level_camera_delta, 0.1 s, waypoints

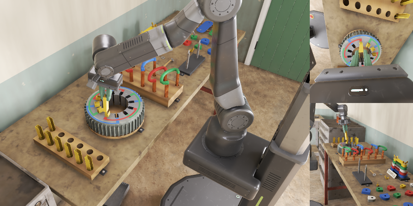R -150 688 782, -8 99 14, -95 -11 28, 13. Base. Camera 891, 3 67 74, 100 -5 0

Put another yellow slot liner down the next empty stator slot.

R545525510504444502497 B501499501
